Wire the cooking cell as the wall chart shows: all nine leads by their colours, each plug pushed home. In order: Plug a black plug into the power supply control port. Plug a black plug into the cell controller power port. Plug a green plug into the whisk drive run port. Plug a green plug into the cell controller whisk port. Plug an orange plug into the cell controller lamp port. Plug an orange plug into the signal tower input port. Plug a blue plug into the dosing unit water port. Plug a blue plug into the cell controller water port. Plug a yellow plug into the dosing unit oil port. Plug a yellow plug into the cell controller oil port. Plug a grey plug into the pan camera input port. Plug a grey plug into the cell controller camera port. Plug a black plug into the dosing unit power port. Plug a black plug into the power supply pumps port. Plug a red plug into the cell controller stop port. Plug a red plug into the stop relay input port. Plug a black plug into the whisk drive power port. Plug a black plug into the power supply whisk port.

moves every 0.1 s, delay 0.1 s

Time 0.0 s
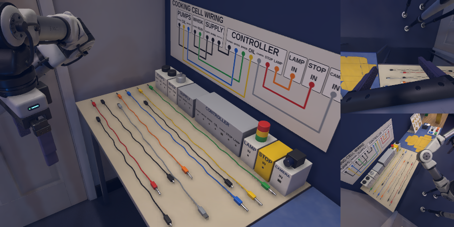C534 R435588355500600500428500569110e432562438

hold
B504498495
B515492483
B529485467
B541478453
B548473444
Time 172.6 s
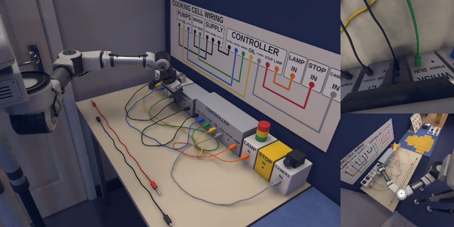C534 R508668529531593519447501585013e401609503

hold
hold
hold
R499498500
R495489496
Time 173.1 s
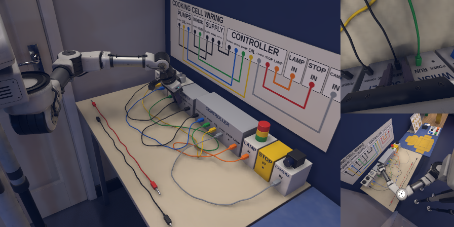C534 R508668529532593519448501585024e401609503

R491478490500501500500
R486468480500506500500e482481498
R484464471500512500500
R485472460500516501500
R488483452499519501500
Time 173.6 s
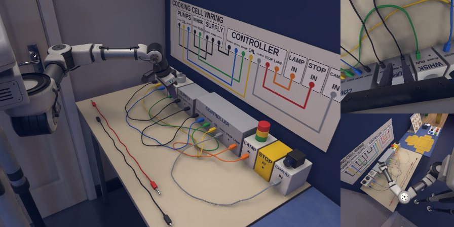C534 R501653517534593515460500592024e392602502

R490494447499520501500e486497498
R491499445499521501500
R492500444500521500500
R491501445499520500500
R491501445499520501500e499501500
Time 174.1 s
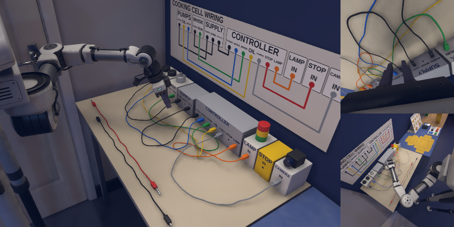C534 R496651489537593502495500600024e386603502

R491500445499520501500e501500501
R492500445500521500500e505501501
R491501445500521500500e508501501
R491501445500520501500
R491499446499520501500
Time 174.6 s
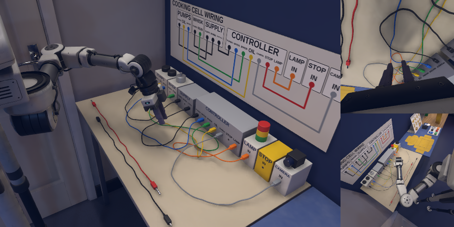C534 R492651460534593490531499595024e390602502

R491500445499520500500
R491501446499520500500e522500502
R490502446500520500500
R490504447500520500500
R491511448500520500500
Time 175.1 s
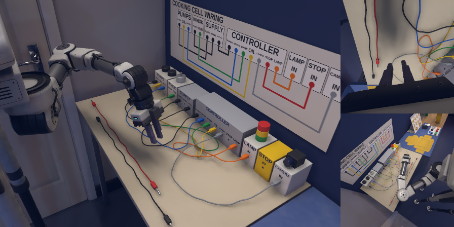C534 R487652432529593478563499578024e402603503

R492517452500519501500
R493520460500517500500e531507499
R494519471499513500500
R495515481499507500500
R498510489500503500500
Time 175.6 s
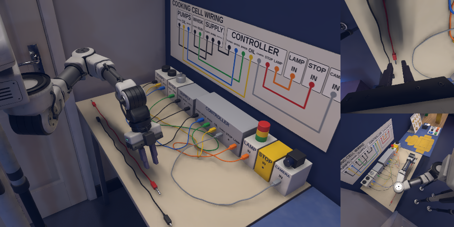C534 R484661413522593471581499559024e418607502

R499505494
R500502498
hold
hold
hold
R501508498500501500497
